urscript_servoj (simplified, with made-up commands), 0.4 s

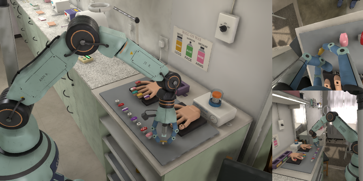R joints 2 33 89 -23 58 -58, 507 -100 920, -11 -33 -94, 33 88 -35, 36, tips 0 28 102, 22 12 147, -22 13 147. Torso joints 255. Base. Camera 287 -707 1619, 15 80 -58, 98 -18 -1
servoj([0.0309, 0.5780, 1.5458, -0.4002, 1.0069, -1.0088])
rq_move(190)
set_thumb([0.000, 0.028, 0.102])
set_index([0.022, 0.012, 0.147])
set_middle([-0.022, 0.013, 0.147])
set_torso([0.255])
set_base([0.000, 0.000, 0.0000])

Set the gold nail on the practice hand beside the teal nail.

servoj([0.0285, 0.5526, 1.5387, -0.3916, 1.0391, -1.0179])
rq_move(217)
set_index([0.015, 0.012, 0.145])
set_middle([-0.015, 0.012, 0.145])
